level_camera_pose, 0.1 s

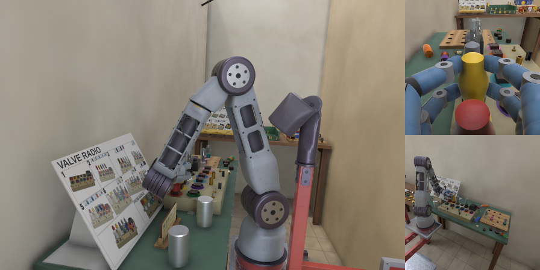R -78 311 978, 16 13 98, 99 -1 -16, 16, tips 19 -15 146, 18 17 146, -18 22 146, -18 -20 146. Base. Camera 426, 1 18 98, 100 -4 0
R481578495516513598599499484016t500500500i500500500m500500500r500500500 B500500500

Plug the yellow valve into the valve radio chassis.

R480578495516513598599499484001t500530482i501457472m500454472r500546472
